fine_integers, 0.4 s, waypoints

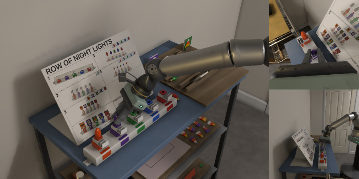R 799 271 966, 51 38 -77, 60 -80 0, 21. Base. Camera 493 1015 1703, 24 -76 -61, -95 -30 0
79864,27053,96598,-26248,-8794,-9547,2056,0,0,0

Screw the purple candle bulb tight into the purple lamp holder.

79762,27044,96405,-29223,-1689,-10503,1664,6,0,-1
